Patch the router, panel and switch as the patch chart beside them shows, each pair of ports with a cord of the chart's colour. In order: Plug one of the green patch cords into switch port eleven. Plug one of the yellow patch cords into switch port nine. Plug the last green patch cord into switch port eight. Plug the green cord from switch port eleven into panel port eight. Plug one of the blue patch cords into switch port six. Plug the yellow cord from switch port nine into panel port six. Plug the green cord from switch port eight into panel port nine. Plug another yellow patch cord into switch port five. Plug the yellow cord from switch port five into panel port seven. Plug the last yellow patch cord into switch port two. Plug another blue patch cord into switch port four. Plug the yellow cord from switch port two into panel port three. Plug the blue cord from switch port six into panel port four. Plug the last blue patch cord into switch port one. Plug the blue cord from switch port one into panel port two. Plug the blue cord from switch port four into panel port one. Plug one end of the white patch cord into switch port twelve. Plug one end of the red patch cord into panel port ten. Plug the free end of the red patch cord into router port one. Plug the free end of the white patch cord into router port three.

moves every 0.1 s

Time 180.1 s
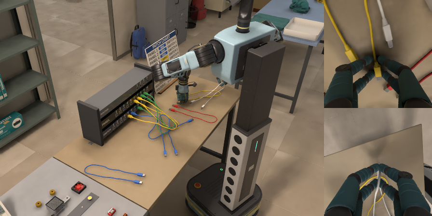C537 R601795717500600500565500424000t519497631i519508632m481505631r481496631e672712719 L531805679500600500524500403010t519507631i519481631m481485631r481516631e496718619

Li500506500
Li500506500
Li500506500
Lt500495500i500506500
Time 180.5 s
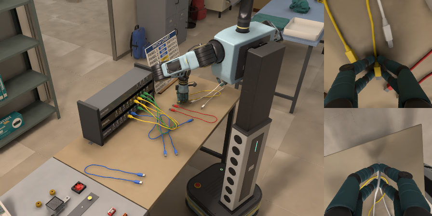C537 R601795717500600500565500424000t519497631i519508632m481505631r481496631e672712719 L531805680500600500524500403002t519505632i519487632m481485631r481516631e496718619

Li500507499
Li500507499
Lt500496498i500505498m500502500r500499500
Lt500485491i500524488m500520491r500481492
